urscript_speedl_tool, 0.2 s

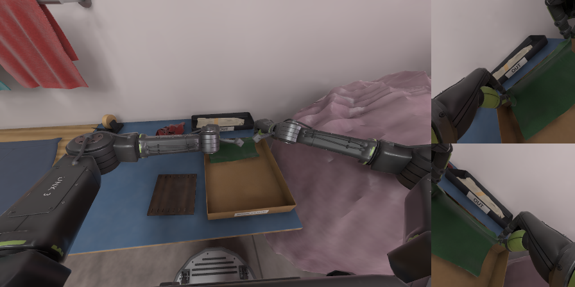R 197 474 506, -4 95 30, -25 -30 92, 0, tips 12 41 125, 17 50 125, 6 45 63, -10 43 56, -22 42 51. L -5 479 478, -3 95 31, -6 30 -95, 0, tips 18 -39 125, 17 -52 126, 6 -45 63, -10 -43 56, -22 -42 51. Base. Head -3 46. Camera 1343, 0 72 69, 100 0 0

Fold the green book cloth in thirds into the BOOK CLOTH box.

speedl(in_tool([-0.001, 0.020, -0.011, 0.08, 0.03, 0.00]), a=5) # right
rq_move(255) # right
set_thumb([0.000, 0.000, 0.000]) # right
set_index([0.000, 0.000, 0.000]) # right
set_middle([0.000, 0.000, 0.000]) # right
set_ring([0.000, 0.000, 0.000]) # right
set_little([0.000, 0.000, 0.000]) # right
speedl(in_tool([-0.003, -0.021, -0.009, -0.07, 0.03, 0.06]), a=5) # left
rq_move(255) # left
set_thumb([0.000, 0.000, 0.000]) # left
set_index([0.000, 0.000, 0.000]) # left
set_middle([0.000, 0.000, 0.000]) # left
set_ring([0.000, 0.000, 0.000]) # left
set_little([0.000, 0.000, 0.000]) # left
set_base([0.000, 0.000, 0.00])
set_head([0.00, 0.00])
